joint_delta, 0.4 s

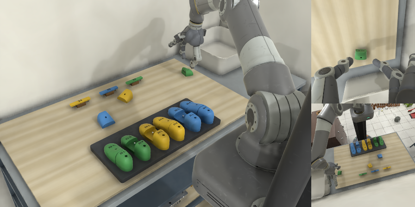R joints 35 64 6 49 -22 71 -39, 719 -409 94, 13 -2 -99, 97 -22 13, 56, tips 0 -41 176, 30 125 157, 0 38 178, -30 125 157. Torso joints 769. Base. Camera -168 576 781, 60 -54 -59, -64 -76 3

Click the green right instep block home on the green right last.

R501524501509512456516500t500501500i500500500m500499500r500501500 B500500500
